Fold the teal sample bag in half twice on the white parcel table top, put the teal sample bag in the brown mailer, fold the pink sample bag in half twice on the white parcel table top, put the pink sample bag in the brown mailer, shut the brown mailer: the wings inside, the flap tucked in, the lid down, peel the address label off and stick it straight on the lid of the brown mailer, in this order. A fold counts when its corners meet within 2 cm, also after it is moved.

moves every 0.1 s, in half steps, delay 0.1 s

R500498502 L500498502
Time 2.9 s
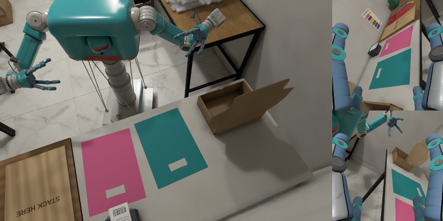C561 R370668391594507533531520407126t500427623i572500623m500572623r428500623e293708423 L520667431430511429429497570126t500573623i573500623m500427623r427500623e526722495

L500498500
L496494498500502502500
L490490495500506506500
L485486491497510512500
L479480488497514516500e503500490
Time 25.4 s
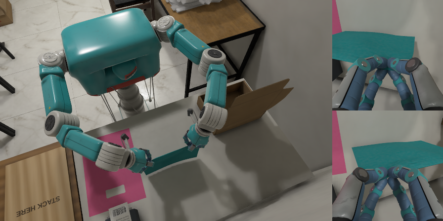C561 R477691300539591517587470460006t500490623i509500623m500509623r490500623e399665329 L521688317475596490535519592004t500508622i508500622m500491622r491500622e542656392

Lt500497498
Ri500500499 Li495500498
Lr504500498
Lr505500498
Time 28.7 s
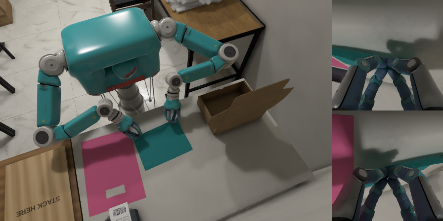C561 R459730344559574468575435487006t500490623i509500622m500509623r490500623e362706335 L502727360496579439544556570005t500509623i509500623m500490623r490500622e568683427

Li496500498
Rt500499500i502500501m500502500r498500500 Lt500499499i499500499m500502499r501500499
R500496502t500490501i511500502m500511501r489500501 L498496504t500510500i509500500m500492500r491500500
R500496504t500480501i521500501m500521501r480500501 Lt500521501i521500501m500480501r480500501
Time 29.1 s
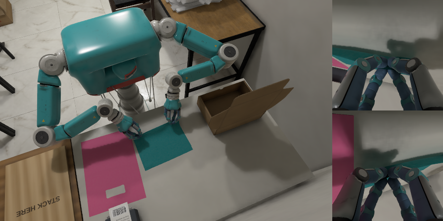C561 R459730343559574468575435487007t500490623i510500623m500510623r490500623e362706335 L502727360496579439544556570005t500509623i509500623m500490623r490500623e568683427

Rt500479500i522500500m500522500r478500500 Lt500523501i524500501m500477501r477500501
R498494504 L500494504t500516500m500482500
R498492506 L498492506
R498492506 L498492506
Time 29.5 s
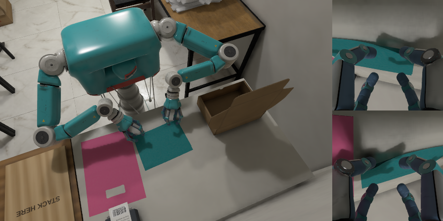C561 R458729344559574468575435487052t500467623i533500623m500532623r467500623e362706335 L502727361496579439544556570052t500533624i532500623m500468623r468500623e568683427

R498494506t500499500i501500500r499500500 L498494506
R498490504502500500500 L498490504502500500500
R500484504508500503500 L498484504508500503500
R500472500521500510500 L500474500521500508500
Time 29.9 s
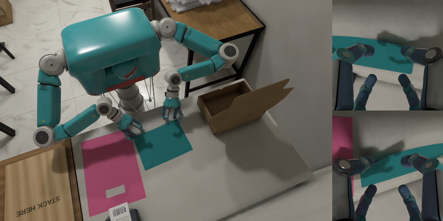C561 R458728345559575470575436486054t500467623i534500623m500534623r466500623e362706334 L502725362496580440544555571054t500534623i534500623m500466623r467500623e568682426

R500456498539500517500 L504460498539500515500
R502450496545500520500 L504452496545500518500
R502454498539500517500 L502456496539500515500
R500468500527500510500 L500470498527500512500
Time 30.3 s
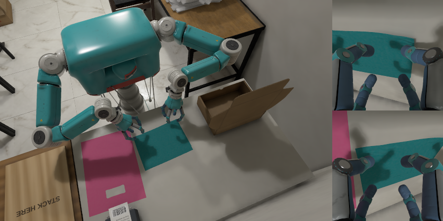C561 R458718345548588494583453469054t500466623i534500623m500534623r466500623e368697330 L502716361485593466538537585054t500534623i534500623m500466623r466500623e568671422

R500484502 L498484502
hold
R500498502500500500500 L500498502
hold
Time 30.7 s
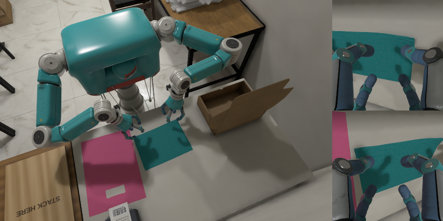C561 R458717345546589499583456467054t500466623i534500623m500534623r466500623e369696329 L502714362483594471537534587054t500534623i534500623m500466623r466500623e567670421

R502498502502506500500 L498498496500506496500
R508494505504516496500 L497496488501516490500
R516490505509530493500 L496494474497528484500
R524490506513546489500 L495494459496542476500
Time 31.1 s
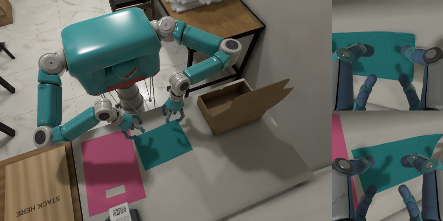C561 R460716345548588498579456458054t500466623i534500623m500534623r466500623e370697330 L501714359485595473546531583054t500534623i534500623m500466623r466500623e566669419

R530488506513556487500 L494494453496550470500
R531488509515558485500 L492494451495554467500
R531492509513556485500 L490496451494554469500
R532496507509558487500 L490500453494552469500
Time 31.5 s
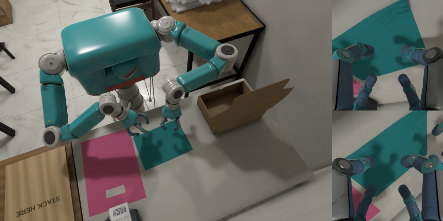C561 R467714346553583484546456423054t500466623i534500623m500534623r466500623e379702333 L500714347497596473583517554054t500534623i534500623m500466623r466500623e558666406

R534502507507558489500 L488504455495552467500
R534508507505558488500 L486508455495554467500
R534512505501558490500 L483512457494554469500
R534518505497558492500 L481516456494552469500
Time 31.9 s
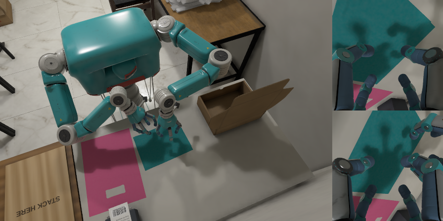C561 R475716346548580464504456410054t500466623i534500623m500534623r466500623e392707339 L497716337509595469599496516054t500534623i534500623m500466623r466500623e550664397

R536522505495558492500 L481518458495552467500
R536524503493558491500 L479520458495554467500
R534520503492552493500e559502537 L481518464496548474500
R526514502494538496500m500502501 L484514475498534480500
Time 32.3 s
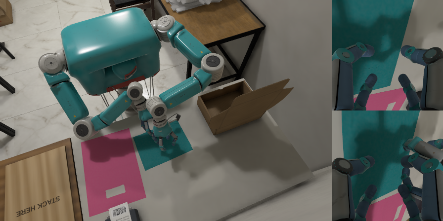C561 R481721346534576444468454417052t500466623i534500623m500532622r466500623e403709345 L494720328516591461595475482053t500534623i534500623m500467623r466500623e544664392

R514508501496522496500 L489508485497522488500
hold
R500498502500502500500
hold
